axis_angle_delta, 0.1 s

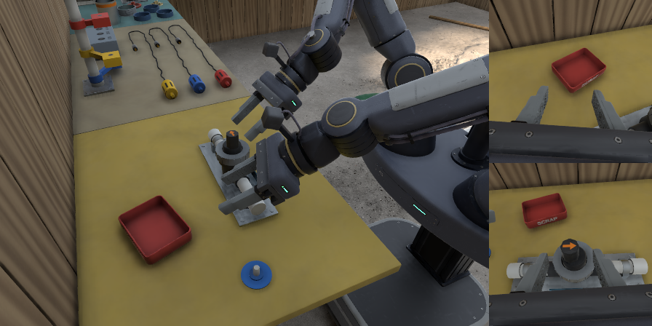R 533 -160 140, 80 4 -60, 5 -100 0, 60. L 631 16 142, 76 -31 -57, -38 -93 0, 60. Base. Camera 746 397 544, -27 -71 -65, -93 37 -2

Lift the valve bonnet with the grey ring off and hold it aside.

right position: 1.9 0.2 -1.4; rotation: -0.54 -0.84 -0.08 0.1; gripper: 4.8
left position: 0.0 0.0 0.0
base: 0.0 0.0 0.0
